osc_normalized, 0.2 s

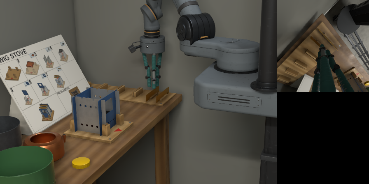R 464 -249 56, 0 0 -100, -100 1 0, 21. Base. Camera -261 1404 638, 41 -85 -32, -91 -42 -3

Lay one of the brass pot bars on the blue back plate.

[0.002, -0.004, -0.007, 0.000, 0.000, 0.000, 0.67, 0.000, 0.000, 0.000]
